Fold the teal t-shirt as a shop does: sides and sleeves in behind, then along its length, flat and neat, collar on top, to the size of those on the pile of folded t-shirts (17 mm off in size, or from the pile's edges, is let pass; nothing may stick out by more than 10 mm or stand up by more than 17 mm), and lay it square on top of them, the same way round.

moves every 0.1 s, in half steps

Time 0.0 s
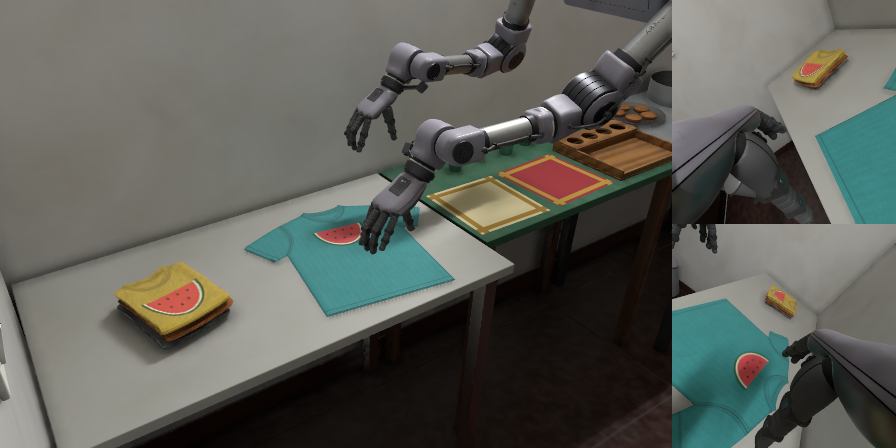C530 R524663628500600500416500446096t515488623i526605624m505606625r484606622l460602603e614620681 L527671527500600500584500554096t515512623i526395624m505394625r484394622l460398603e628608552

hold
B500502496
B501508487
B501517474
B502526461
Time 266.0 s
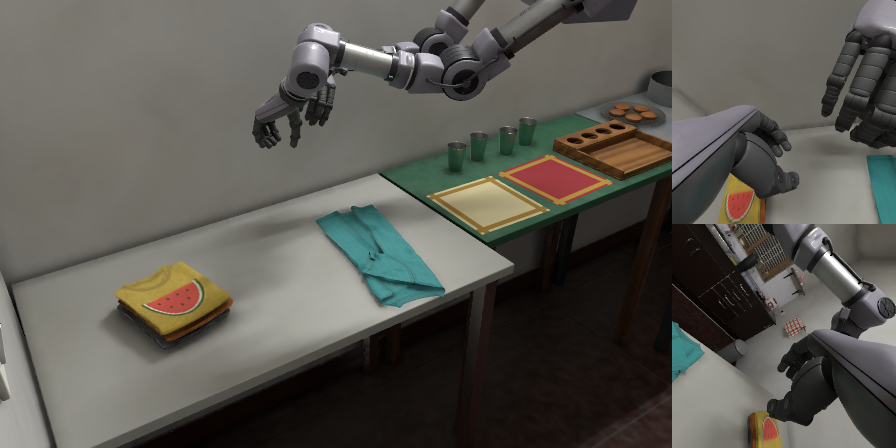C530 R488632594473585455530463412040t515520624i523574625m505575626r487575622l466575609e562611659 L471634570509598515586500449030t515476625i522431625m505431625r487431622l467430609e564597565

L500500500 B470546423
B469547421
B470547421
B470546422
B471545424
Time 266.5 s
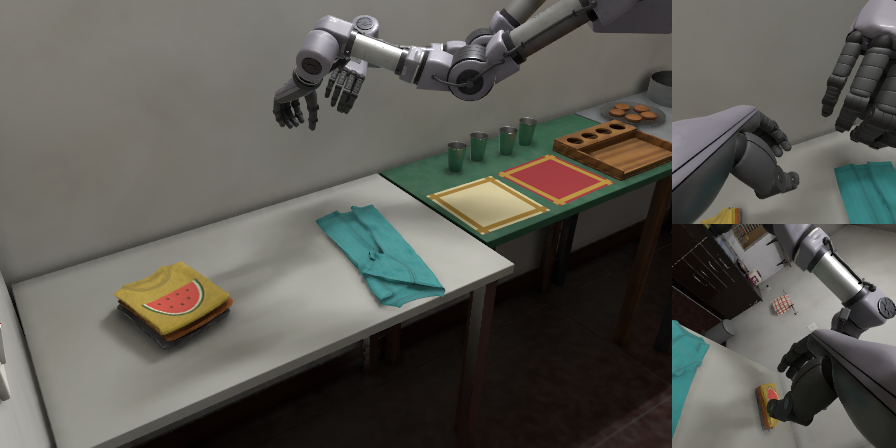C530 R505632613461585464504463407040t515520624i523574625m505575626r487575622l466575609e594611655 L482634595513598512568500427030t515476625i522431625m505431625r487431622l467430609e570597564

R500500498500498500500 B473540432
B477534441
B480529448
B484523460
B489515474
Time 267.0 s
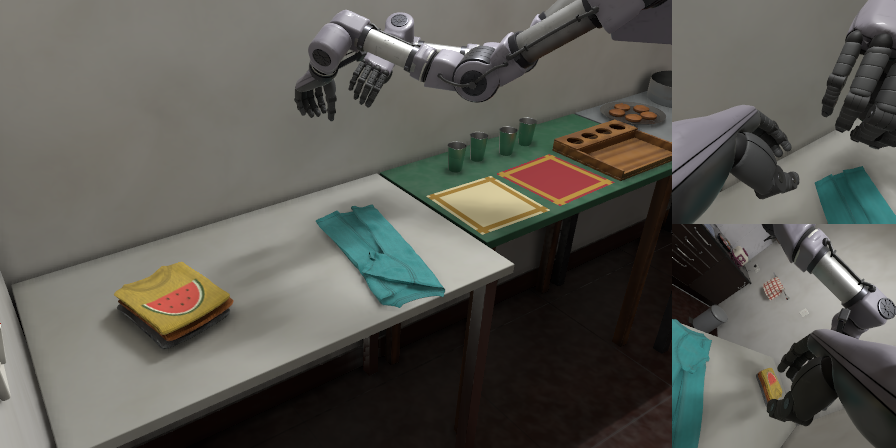C530 R519632623455585472487462408040t515520624i523574625m505575626r487575622l466575609e615611646 L493635609515598509554500416030t515476625i522431625m505431625r487431622l467430609e573597562

B495507487
hold
hold
hold
hold
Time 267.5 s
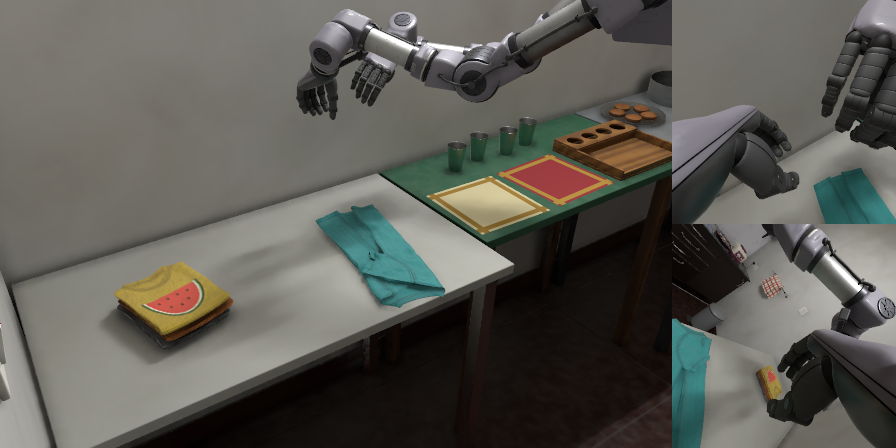C530 R520632624455585472486463408040t515520624i523574625m505575626r487575622l466575609e617611645 L493634611515598509552500415030t515476625i522431625m505431625r487431622l467430609e573597562

hold
hold
R500504500 L500502500
R500510500e500510500 L500510500e500510500
R500520500e500522500 L500520500e500522500
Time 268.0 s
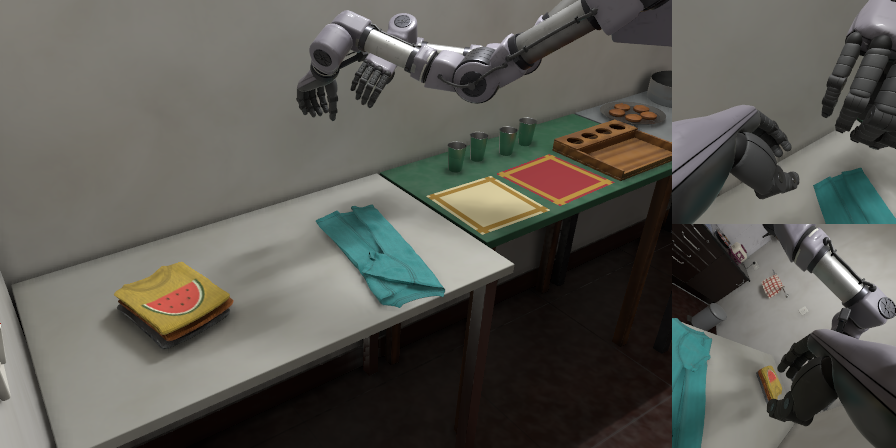C530 R520634624455585472486463408040t515520624i523574625m505575626r487575622l466575609e617611645 L493636611515598509552500415030t515476625i522431625m505431625r487431622l467430609e573597562

R500530500e500532500 L500530500e500532500
R500536500e500538500 L500538500e500538500
R500546500e500544500 L500546500e500544500
R502554500e502546500 L502554500e502546500
R500552500e502544500 L500552500e500544500
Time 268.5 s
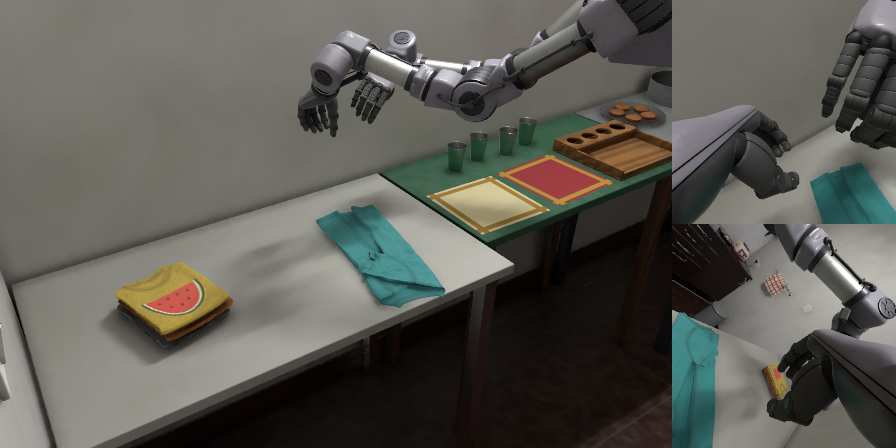C530 R520645624455585472486463408040t515520624i523574625m505575626r487575622l466575609e618621645 L494647611515598509552500415030t515476625i522431625m505431625r487431622l467430609e574607562

R500550500e500544500 L500550500e500544500
R500544500e500544500 L498544500e500544500
R500542500e500544500 L500542500e500544500
R500544500e500544500 L500544500e500544500
R500542500e500544500 L500542500e500544500
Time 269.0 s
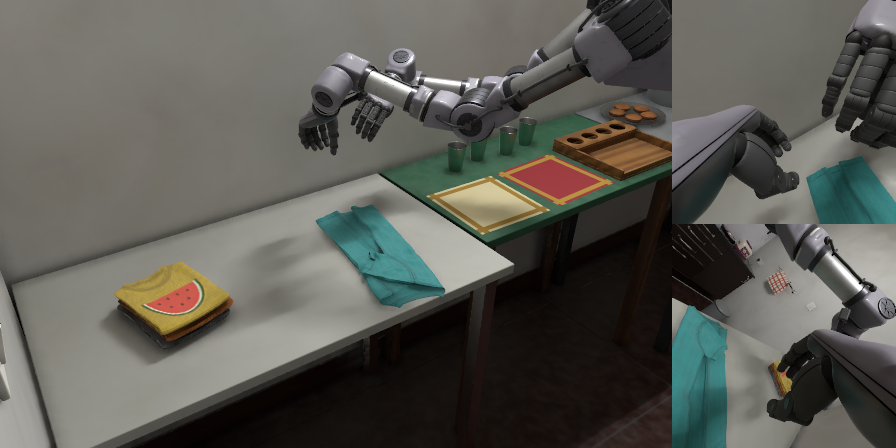C530 R520657624455585472486463408040t515520624i523574625m505575626r487575622l466575609e618633645 L493659611515598509552500415030t515476625i522431625m505431625r487431622l467430609e574619562

R500544500e500544500 L500544500e500544500
R500542500e500542500 L500542500e500544500
R500544500e500542500 L500544500e500544500
R500542500e500544500 L500544500e500544500
R500544500e500544500 L500544500e500544500
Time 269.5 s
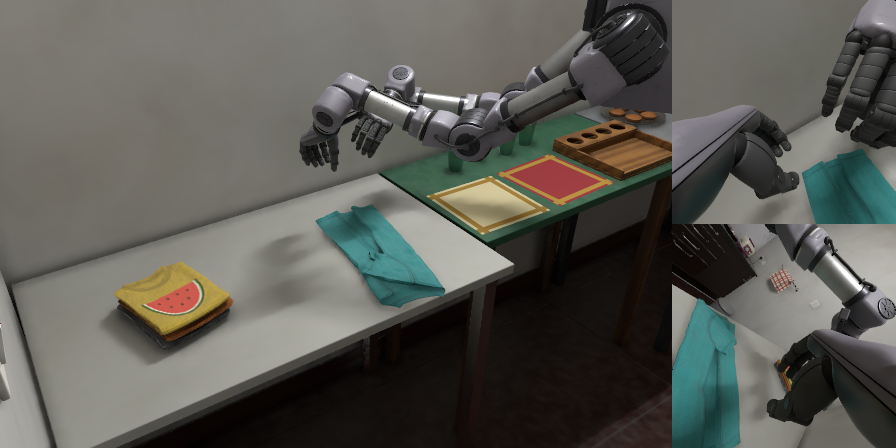C530 R520668624455585472486463408040t515520624i523574625m505575626r487575622l466575609e618644645 L494671611515598509552500415030t515476625i522431625m505431625r487431622l467430609e574630562

R500542500e500544500 L500542500e500544500
R500542500e500542500 L500542500e500542500
R500540500e500542500 L500540500e500542500
R500540500e500542500 L500540500e500542500
R500542500e500544500 L500542500e500544500
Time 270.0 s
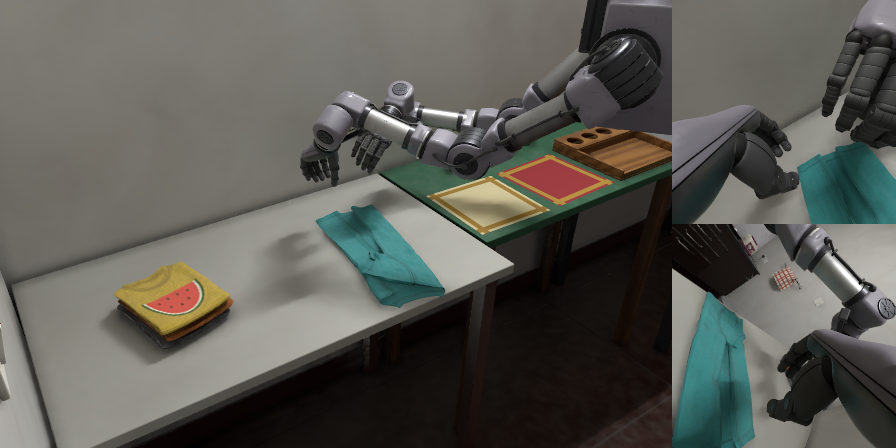C530 R520679624455585472486463408040t515520624i523574625m505575626r487575622l466575609e618655645 L493681611515598509552500415030t515476625i522431625m505431625r487431622l467430609e574641562

R500544500e500544500 L500544500e500544500
R500544500e500544500 L500544500e500544500
R500542500e500542500 L500542500e500542500
R500544500e500542500 L500544500e500544500
R500542500e500542500 L500542500e500542500
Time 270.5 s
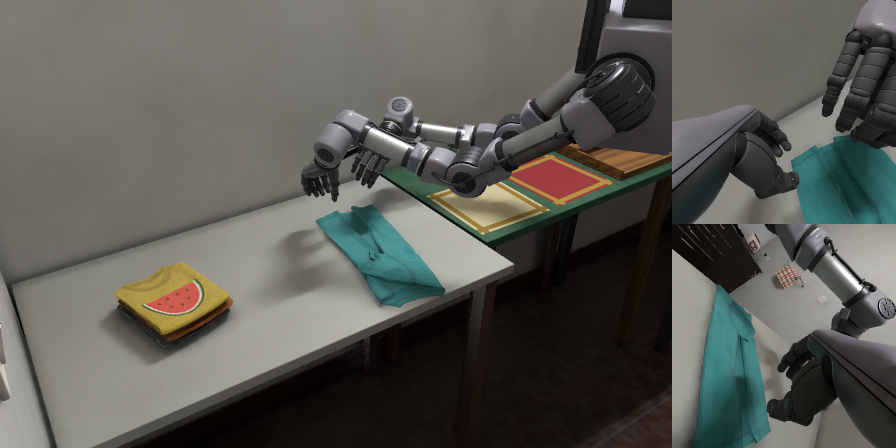C530 R520691624455585472486463408040t515520624i523574625m505575626r487575622l466575609e618666645 L493693611515598509552500415030t515476625i522431625m505431625r487431622l467430609e573652562

R500540500e500544500 L500540500e500544500
R500532500e498544500 L500532500e500542502
R500524500e498534500 L500524500e500534502
R500514500e500520500 L500514500e500520500
hold
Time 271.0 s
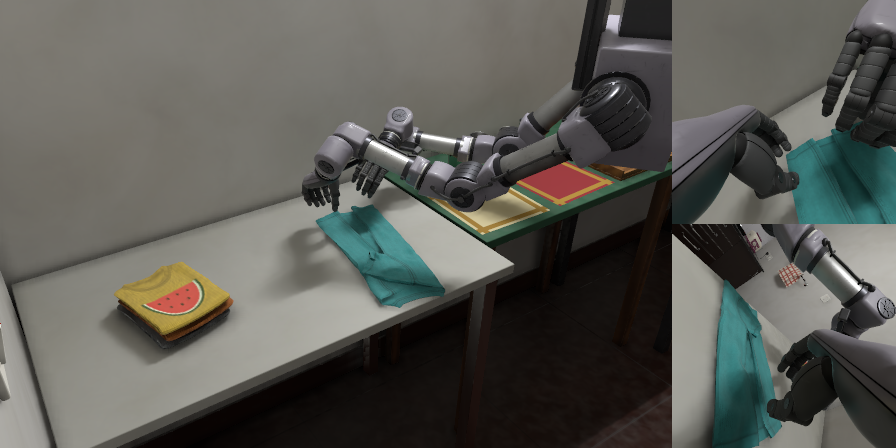C530 R520697624455585472486463408040t515520624i523574625m505575626r487575622l466575609e617675645 L494699611515598509552500415030t515476625i522431625m505431625r487431622l467430609e573662562

hold
hold
hold
L501504508
L499508518498502502500
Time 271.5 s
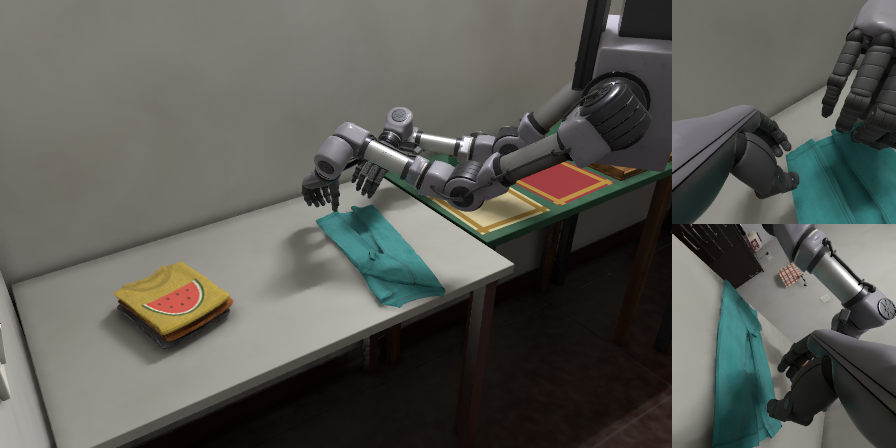C530 R520697623455585472486463408040t515520624i523574625m505575626r487575622l466575609e617675645 L493700612515598509552500415030t515476625i522431625m505431625r487431622l467430609e573661562

L500510524
L500512526498502502500
L500514524498502504500
L500518524498504504500
L500522524
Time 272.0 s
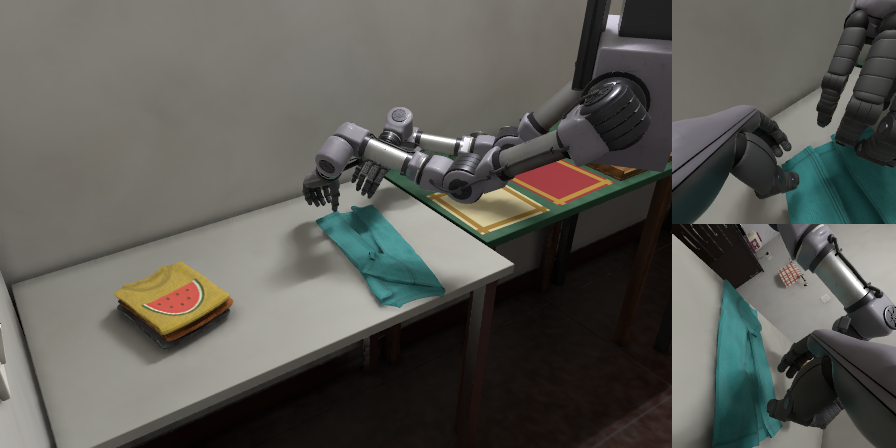C530 R520697624455585472486463408040t515520624i523574625m505575626r487575622l466575609e617675645 L493703618512599507550500413030t515476625i522431625m505431625r487431622l467430609e573659566

L497522522498502502500
L497524518498502504500
L499526514498504504500
L501526512498504504500
L499524508
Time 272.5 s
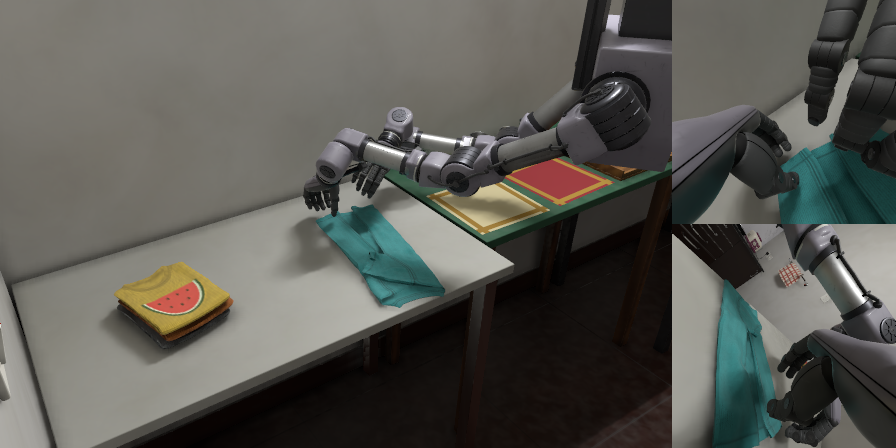C530 R520697624455585472486463408040t515520624i523574625m505575626r487575622l466575609e617675645 L493710622510599505548500412030t515476625i522431625m505431625r487431622l467430609e572655568

L498526506
L498526502
L498526502
L498522500
L500512500
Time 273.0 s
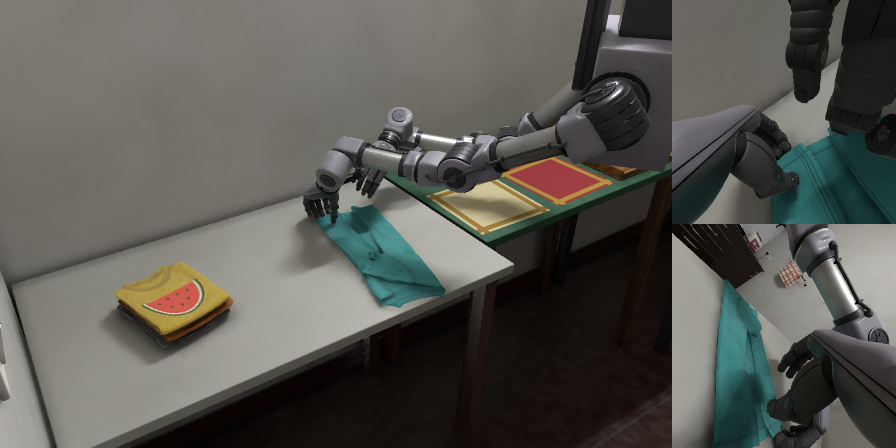C530 R520697624455585472486463408040t515520624i523574625m505575626r487575622l466575609e617675645 L492716623510599505548500412030t515476625i522431625m505431625r487431622l467430609e570653569

hold
L502506500
hold
hold
L504504498t500497500i500502500m500502500r500502500l500502500
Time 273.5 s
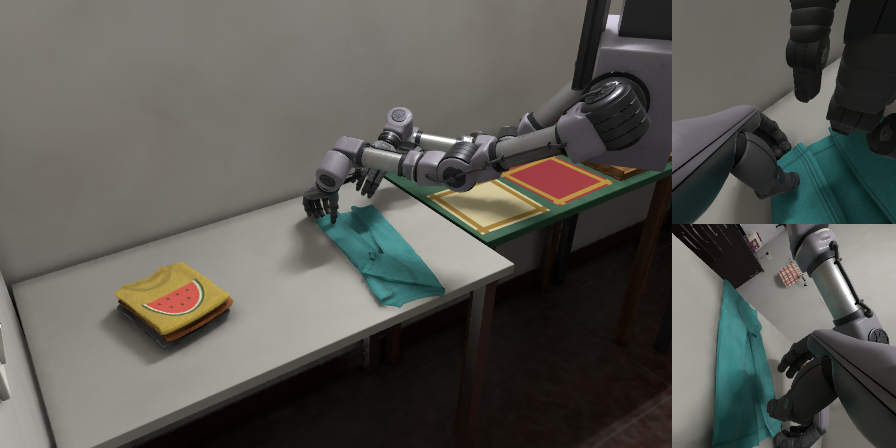C530 R520697624455585472486463408040t515520624i523574625m505575626r487575622l466575609e617675645 L492716623510599505548500412030t515476625i522431625m505431625r487431622l467430609e570653569

L506504496t500494500i500505500m500505500r500505500l501505500
L506506494m500505500r500505500
L506506494t500495500i500505500m500505500r500505500l501505500
Lt500495500i500505500m500505500r500505500l501505500
L506506496t500495500i500505500m500505500r500505500l501505500
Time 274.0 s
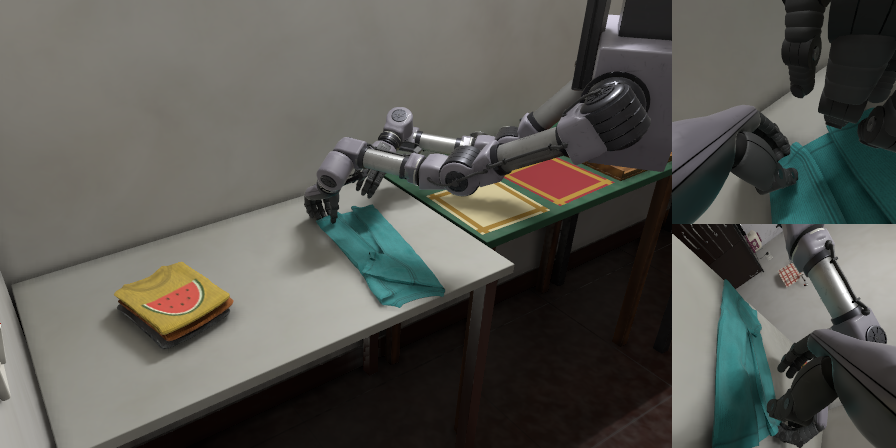C530 R520697624455585472486463408040t515520624i523574625m505575626r487575622l466575609e617675645 L493716622509599505548500412017t515470625i522438625m505438626r488438622l469437609e571655568

L506506494t500494500i499505500m500506500r500505500l501505500
L505506492500500500500t500494500i499506500m500506500r500506500l501505500
L506506494t500494500i499506500m500506500r500506500l501505500
L506506494t499494500i499506500m500506500r501506500l501505500
Lt499493499i499506499m500506499r501506500l501505500
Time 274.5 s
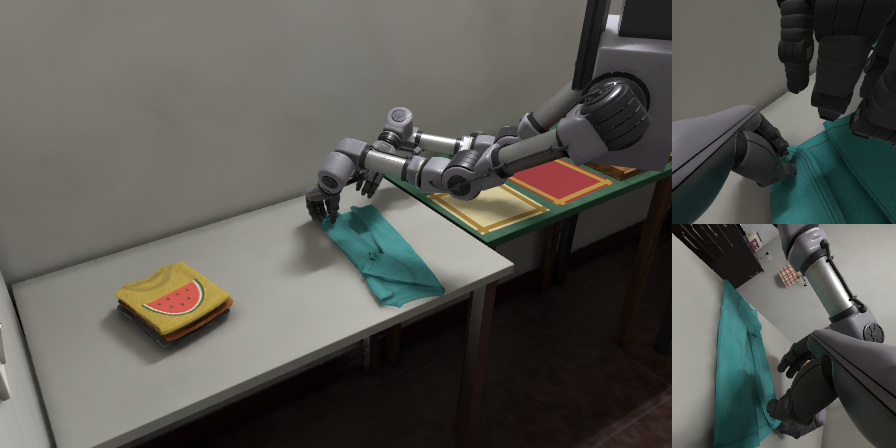C530 R520697624455585472486463408040t515520624i523574625m505575626r487575622l466575609e617675645 L493715620509599505548500412003t515464625i521446626m505445626r489447622l470445609e573657567

Lt499492499i499507499m500507499r501506500l501505500
L504506498t500497499i499507498m500507499r501506499l501505500
Lt501488496m500504498l501505500
Lt503472488i499514494m500508495
Lt505457478i498520490m500511493
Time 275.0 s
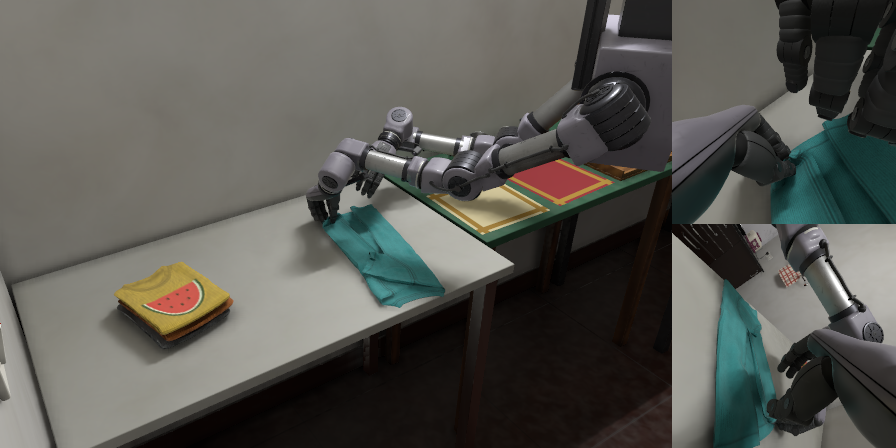C530 R520697624455585472486463408040t515520624i523574625m505575626r487575622l466575609e617675645 L494715620509599505548500412000t515463625i521451625m505449626r489453622l472452610e573658567

Lt506455476i498522489m500513493
hold
Lm500513493
hold
hold
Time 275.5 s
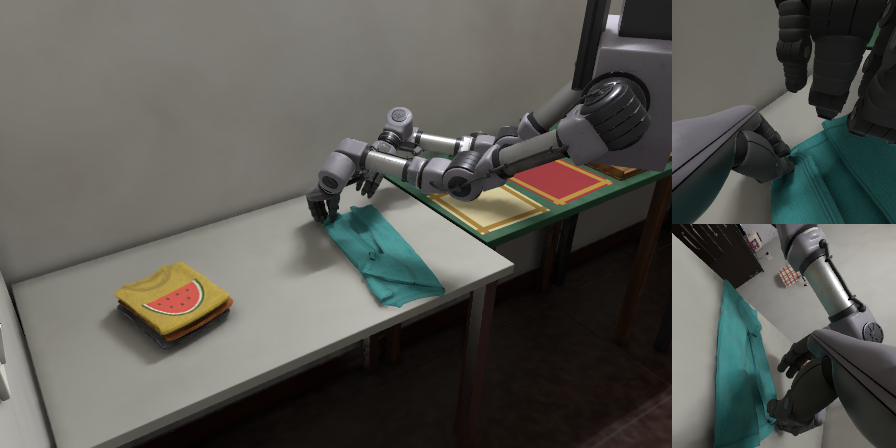C530 R520697624455585472486463408040t515520624i523574625m505575626r487575622l466575609e617675645 L494715620509599505548500412000t514460625i521449626m505449626r489453621l472452610e573658567

hold
R495502508 L502502498
R489504517 L502498498502500498500
R485504523 L502494496504498496500
R485506523 L502490496504498496500
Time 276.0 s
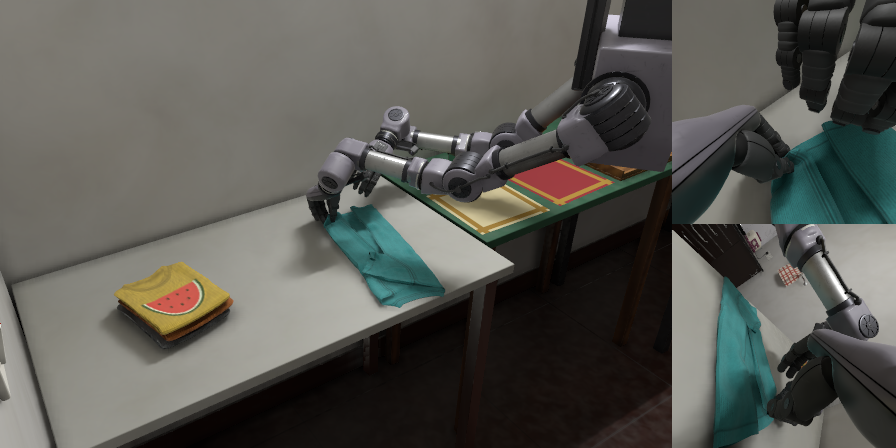C530 R517698627455585472486462408040t515520624i523574625m505575626r487575622l466575609e616674647 L494715620511599507548501412000t514459625i521450626m505448626r489453621l472452610e573658567

R485510523500502500500 L502486496504498498500
R484510525 L500486498504498498500
R484514525 L500484496506498496500
R485516521 L500484496506498496500
R487518517 L500484496506498496500
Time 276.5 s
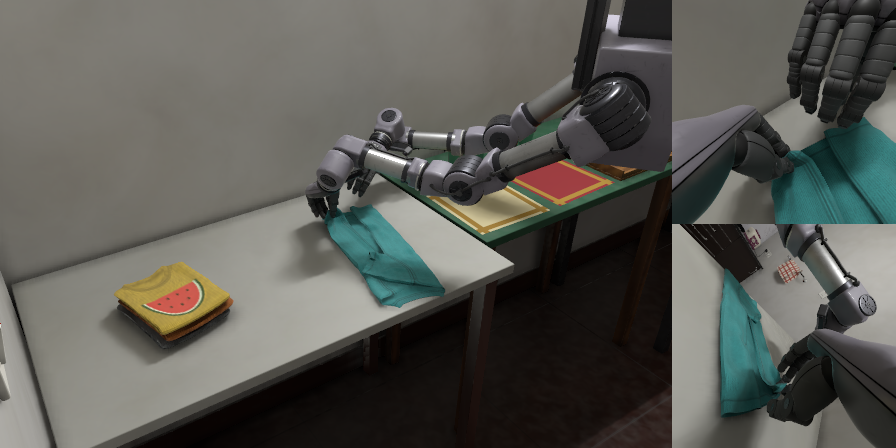C530 R514701633455585472485462409040t515520624i523574625m505575626r487575622l466575609e612669652 L494710619513598511550503413000t514459625i521450626m505448626r489453621l472452610e573659565

R491518515500502500500 L502486498504498496500
R491520513 L502484498504498496500
R490522507 L502484498506498496500
R490522503 L500486496506500496500
R490524499 L498486496504500496500
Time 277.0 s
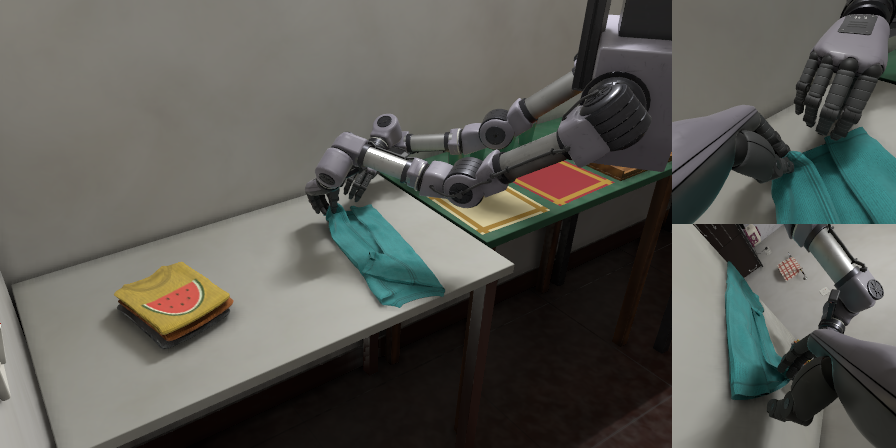C530 R511707635455585473484462409040t515520624i523574625m505575626r487575622l466575609e609666653 L495707618517597515551505414000t514459625i521450626m505448626r489453621l472452610e573660564

R490520499 L500488496502498496500
R492518497 L502490498504498498500
R496512498
L500498500
hold
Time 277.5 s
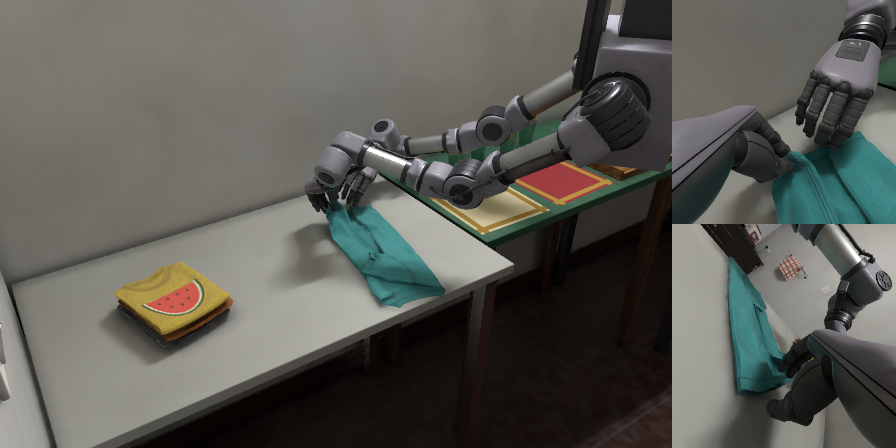C530 R510710634454585473484462409040t515520624i523574625m505575626r487575622l466575609e607663654 L495705618518597517552506415000t514459625i521450626m505448626r489453621l472452610e573660563

hold
hold
hold
L502494498
L502486494
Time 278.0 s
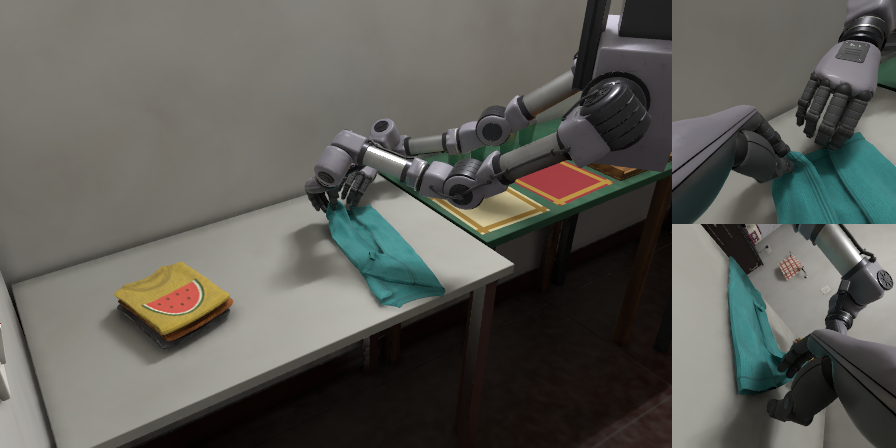C530 R510710635455585473484462409040t515520624i523574625m505575626r487575622l466575609e607663654 L495704618518597517552506415000t514459625i521450626m505448626r489453621l472452610e573661563

L503482492502500500500
L505478490504500500500
L505478488
L505476488504500498500
L505474488
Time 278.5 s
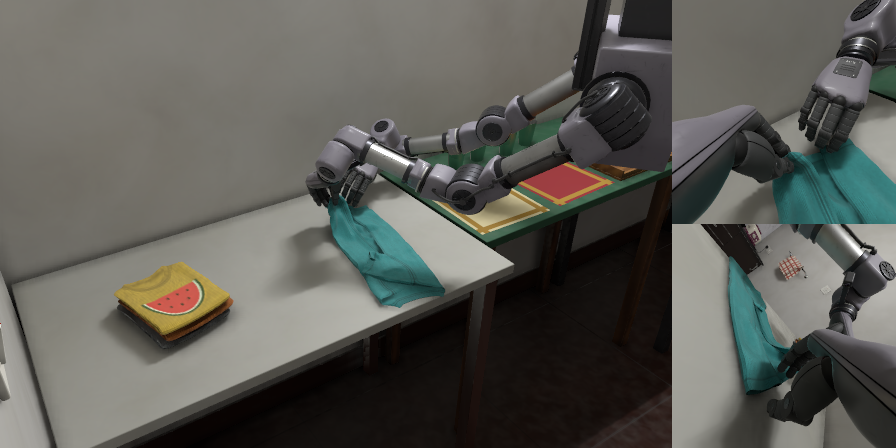C530 R510710635455585473484462409040t515520624i523574625m505575626r487575622l466575609e607663654 L496698615518596520552508415000t514459625i521450626m505448626r489453621l472452610e574663561

L505474488504500500500
L505476490
L505478490504500500500
L503480490
L501484492
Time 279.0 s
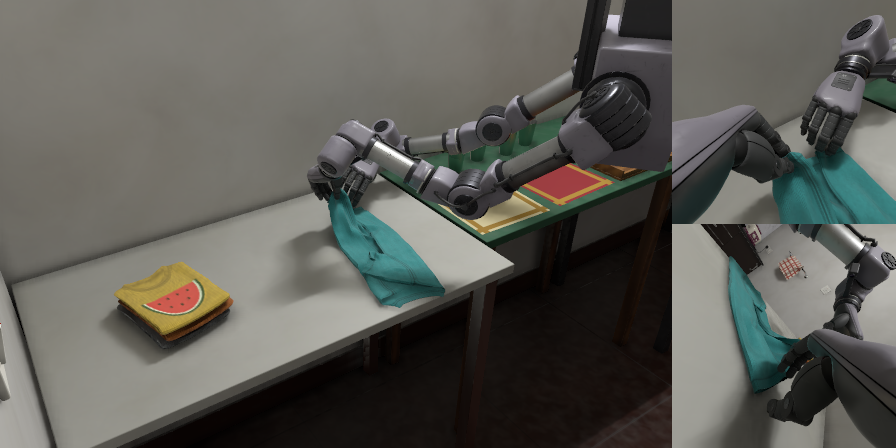C530 R510710635455585473484462409040t515520624i523574625m505575626r487575622l466575609e607663654 L497692612518596522552510415000t514459625i521450626m505448626r489453621l472452610e575665559

L502490496
hold
hold
hold
hold
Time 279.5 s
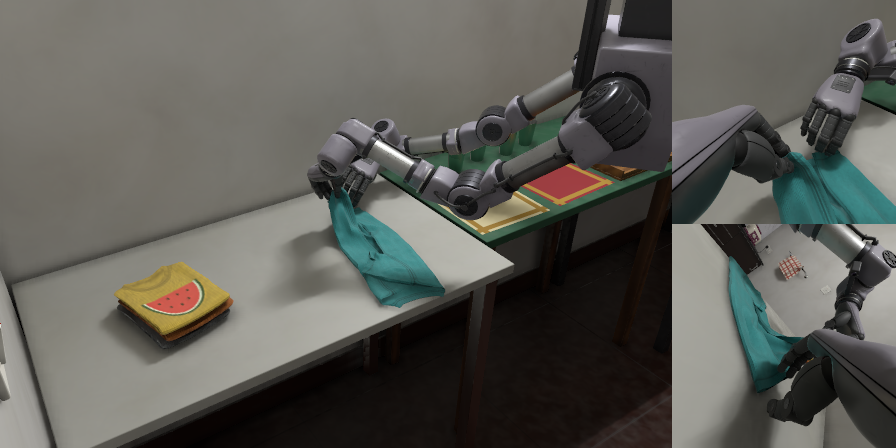C530 R510710635455585473484462409040t515520624i523574625m505575626r487575622l466575609e607663654 L497692612518596523552510415000t514459625i521450626m505448626r489453621l472452610e575665559

L500498500
R502500500t500496500i500504500m500503500r500503500l499503500 L502496500502500500500
R504500500500498500500t500494500i501506500m500506500r499506500l499506500 L502494498
R506498498500496500500 L504492494
R506496498498496502500 L504490494502502500500
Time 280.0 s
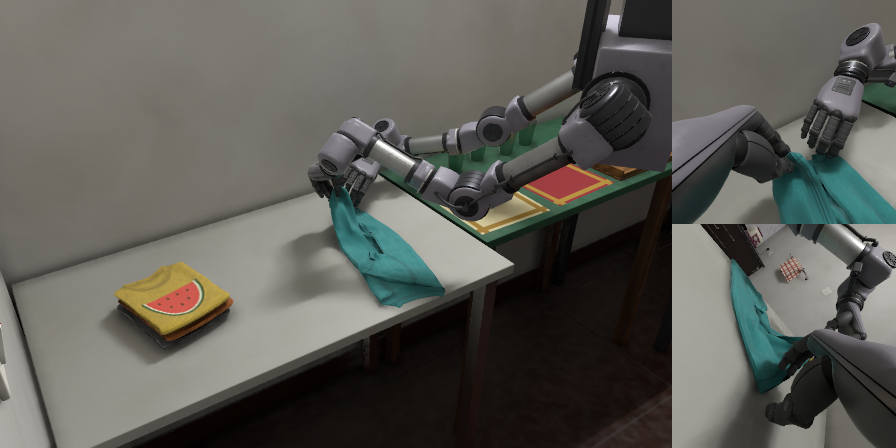C530 R511709634455585472486462408050t515514624i523580625m505580626r486580622l465580609e607664654 L498690611518595523552511415000t514459625i521450626m505448626r489453621l472452610e575666558

R506496498498496502500 L504490494
R508498499498494500500 L505490492502500500500
R508498499 L505488492
R508498499498496500500 L504488494502500500500
R508498497498494500500 L504486494
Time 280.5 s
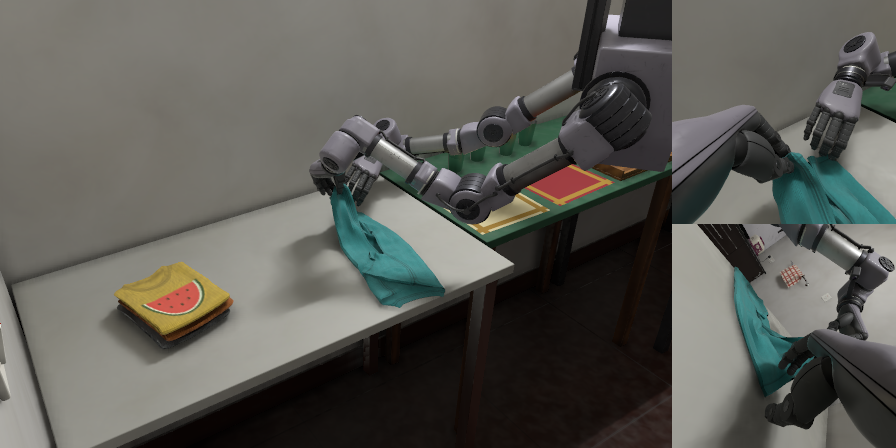C530 R513709634455584469490461409051t515514624i523580625m505581626r486581622l465581609e608664654 L499687610518595525551513415000t514459625i521450626m505448626r489453621l472452610e576667557

R508498497 L503488492502500500500
R508496497498496500500 L504488494
R508498497498496500500 L504490494502500500500
R508498497498496500500 L504490496
R504498500500496500500 L504492496
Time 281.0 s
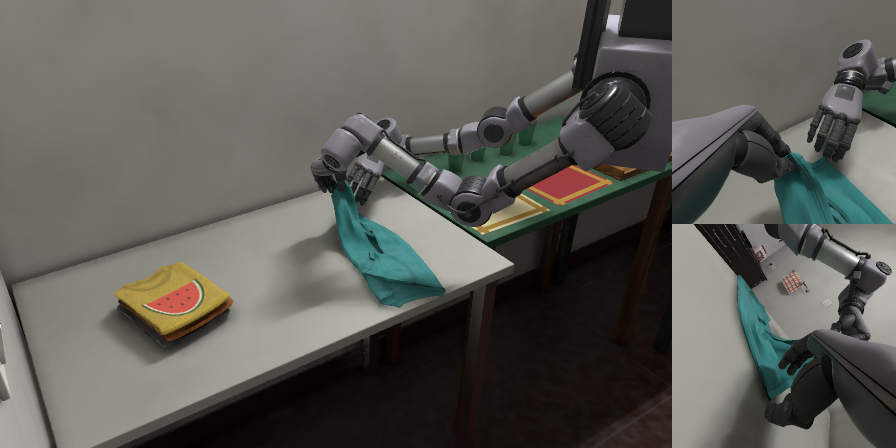C530 R515708633457583466494459409051t515514624i523580625m505581626r486581622l465581609e608664654 L500684608518595526552514415000t514459625i521450626m505448626r489453621l472452610e576668556

hold
R500500500
hold
hold
hold
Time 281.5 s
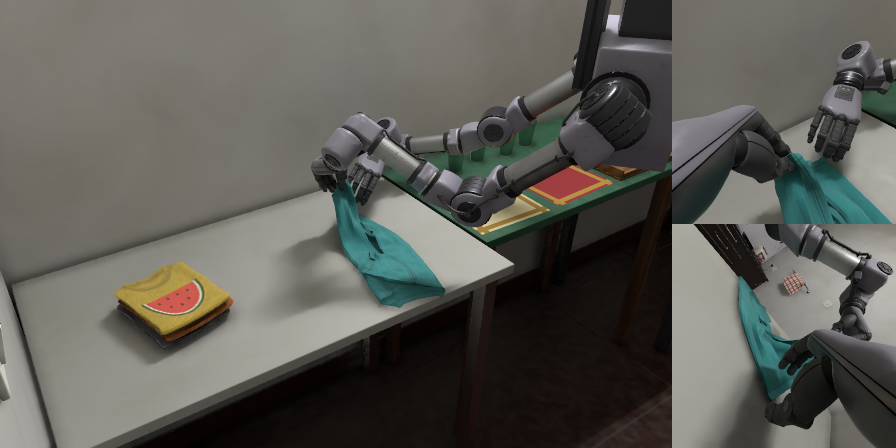C530 R515708633457584466494460409051t515514624i523580625m505581626r486581622l465581609e608664654 L500684608518595526552514415000t514459625i521450626m505448626r489453621l472452610e576668556

hold
hold
R502498502500500498500t500505500i500497500m500496499r500497500l501497500 L498504504
R502498502502500498500t500507500i500495500m500494499r500495500l501495500 L497510508
R502498504504500498500m500495500l501495500 L497516512498500500500
R502498502504498498500t500505500i500495500m500496500r500495500l501495500 L497518512
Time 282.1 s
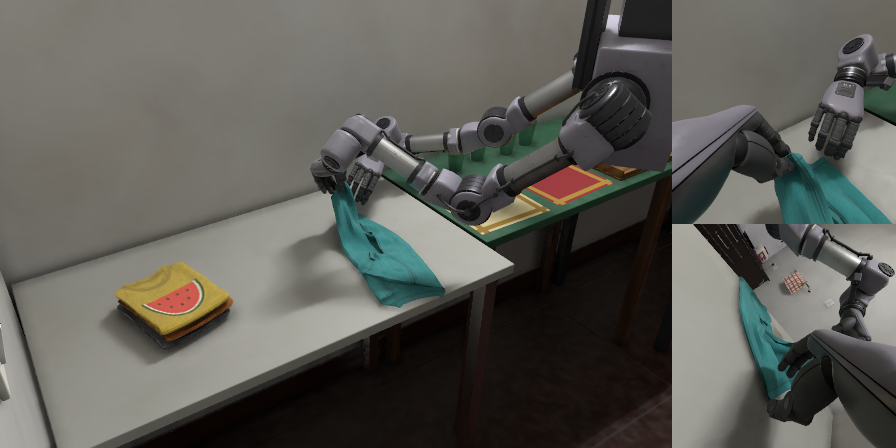C530 R515708634458585467494461408040t515520624i523575625m505575625r487576622l466576609e608665654 L500686610518595525551513415000t514459625i521450626m505448626r489453621l472452610e576667557

R504498504504498496500t500499500i500499500m500499500r500495500l501496500 L497518514498500500500
R502498504504498496500t500509498i500495499m500498499 L495520514498500500500
R502498504504500496500t500501500i500499500m500499500r500499500 L495522514498500500500
R502496504504500496500t500504499i500498500r500499500 L495522514496500500500
R504496504504498496500t501514497i499493499m500495500 L495524514
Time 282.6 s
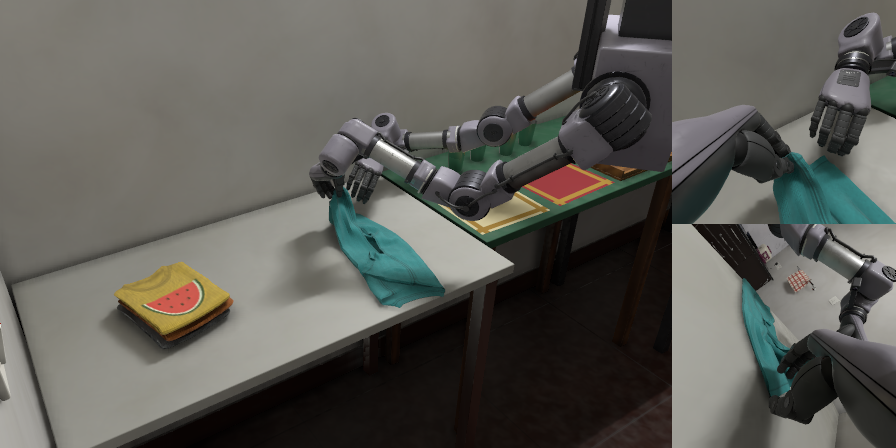C530 R516707634462587470493465407032t515525624i523572625m505573625r487572622l467572609e608664655 L499692613519596523551511415000t514459625i521450626m505448626r489453621l472452610e576666559

R504496506506498496500t500498500i500499500m500498500 L493524514496500500500
R504498506506498496500 L493526514496498500500
R504498504506498496500 L493526514496498502500
R504498504506498496500 L493528514496500500500
R502496504504500496500 L493524514496500500500
